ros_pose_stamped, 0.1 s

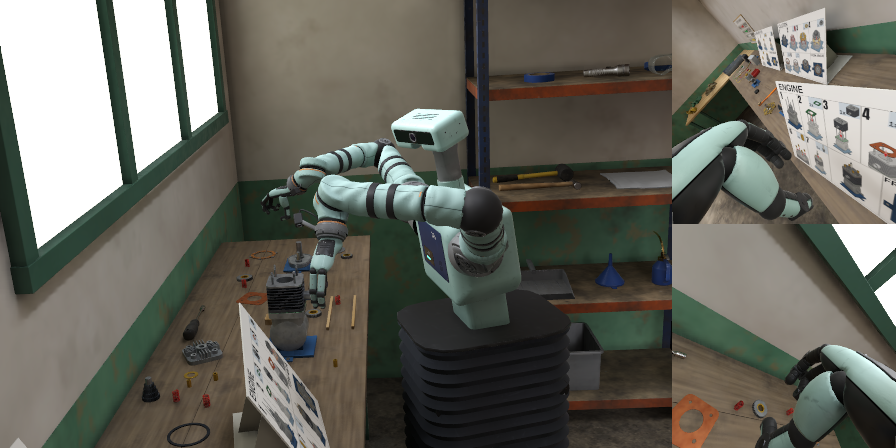R 453 -453 256, 22 -10 -97, 71 -67 23, 27, tips 13 10 94, 14 62 91, 5 37 62. L 472 394 319, 5 -7 -100, -38 -93 5, 40, tips 13 -13 105, 18 -66 105, 4 -66 105. Base. Camera 711 1808 886, -19 -94 -28, -97 21 -7
right_pose: {position: {x: 0.4526, y: -0.4526, z: 0.2563}, orientation: {x: 0.909, y: 0.398, z: 0.081, w: 0.093}}
right_gripper: {position: 0.0266}
right_thumb: {thumb_x: 0.0131, thumb_y: 0.0103, thumb_z: 0.0936}
right_index: {index_x: 0.0138, index_y: 0.0623, index_z: 0.0912}
right_middle: {middle_x: 0.0049, middle_y: 0.0366, middle_z: 0.0620}
left_pose: {position: {x: 0.4724, y: 0.3942, z: 0.3192}, orientation: {x: 0.981, y: -0.191, z: 0.031, w: 0.031}}
left_gripper: {position: 0.0404}
left_thumb: {thumb_x: 0.0128, thumb_y: -0.0128, thumb_z: 0.1045}
left_index: {index_x: 0.0178, index_y: -0.0658, index_z: 0.1053}
left_middle: {middle_x: 0.0037, middle_y: -0.0656, middle_z: 0.1051}
base: {forward: 0.0000, left: 0.0000, turn_left: 0.000}

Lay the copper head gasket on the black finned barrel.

right_pose: {position: {x: 0.4738, y: -0.4650, z: 0.2103}, orientation: {x: 0.906, y: 0.416, z: 0.049, w: 0.061}}
right_gripper: {position: 0.0246}
right_thumb: {thumb_x: 0.0129, thumb_y: 0.0125, thumb_z: 0.0903}
right_index: {index_x: 0.0139, index_y: 0.0619, index_z: 0.0911}
right_middle: {middle_x: 0.0049, middle_y: 0.0366, middle_z: 0.0618}
left_pose: {position: {x: 0.4563, y: 0.3998, z: 0.3269}, orientation: {x: 0.972, y: -0.233, z: 0.034, w: -0.003}}
left_gripper: {position: 0.0402}
left_thumb: {thumb_x: 0.0128, thumb_y: -0.0122, thumb_z: 0.1045}
left_index: {index_x: 0.0178, index_y: -0.0657, index_z: 0.1053}
left_middle: {middle_x: 0.0039, middle_y: -0.0656, middle_z: 0.1051}
base: {forward: -0.0001, left: 0.0001, turn_left: 0.000}
